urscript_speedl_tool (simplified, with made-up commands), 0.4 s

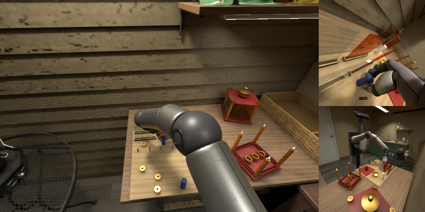R 23 542 449, 0 100 0, 90 0 43, 13, tips 12 24 104, 21 50 106, 6 50 105, -8 34 54. Base. Camera 594, 0 61 79, 100 0 0

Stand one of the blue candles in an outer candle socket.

speedl(in_tool([-0.002, 0.004, -0.125, 0.00, 0.00, 0.00]), a=5)
rq_move(255)
set_thumb([0.000, 0.000, 0.000])
set_index([0.000, 0.000, 0.000])
set_middle([0.000, -0.003, 0.001])
set_ring([0.000, 0.000, -0.006])
set_base([0.000, 0.000, 0.000])
